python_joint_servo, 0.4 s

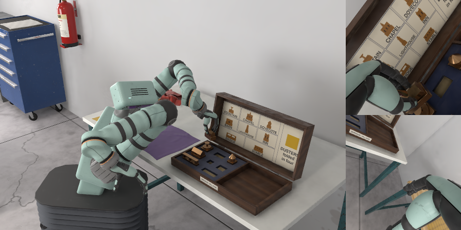R joints 152 21 64 139 6 140 -7, 258 -390 185, 0 0 -100, 100 0 0, 81, tips 13 -10 103, 18 89 104, 3 90 105. L joints 148 59 -96 113 134 -119 154, 518 109 145, -1 0 -100, -82 -57 1, 16, tips 13 -23 105, 19 -51 106, 4 -52 105. Torso joints 89. Base. Camera 520 -1407 953, -10 90 -43, 99 10 -3
right.servo_j([2.655, 0.359, 1.119, 2.420, 0.105, 2.450, -0.127])
right.gripper.move(0.081)
right.move_thumb(0.013, -0.010, 0.103)
right.move_index(0.018, 0.089, 0.104)
right.move_middle(0.003, 0.090, 0.105)
left.servo_j([2.583, 1.022, -1.674, 1.978, 2.334, -2.069, 2.684])
left.gripper.move(0.016)
left.move_thumb(0.013, -0.023, 0.105)
left.move_index(0.019, -0.051, 0.106)
left.move_middle(0.004, -0.052, 0.105)
torso.move(0.089)
base.move(0.000, 0.000, 0.000)

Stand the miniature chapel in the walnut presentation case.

right.servo_j([2.657, 0.360, 1.118, 2.420, 0.103, 2.449, -0.128])
left.servo_j([2.525, 0.841, -1.765, 1.784, 2.299, -2.038, 2.797])
left.gripper.move(0.001)
left.move_thumb(0.015, -0.040, 0.099)
left.move_index(0.017, -0.039, 0.102)
left.move_middle(0.004, -0.046, 0.103)
